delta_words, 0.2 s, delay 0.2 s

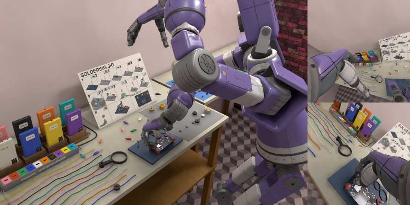R 10 823 1004, 0 100 0, -92 0 39, 21, tips 14 28 125, 25 64 125, 6 64 126, -10 44 56. L -8 336 947, 0 100 0, 98 0 -19, 96, tips 15 12 123, 21 -106 124, 4 -106 125, -13 -107 122. Base. Camera 877, 1 52 85, 100 -3 0

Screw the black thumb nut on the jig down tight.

R right 1 away 1 ccw 47 open 12t500494499i500507500m500506500r500497506 L away 1
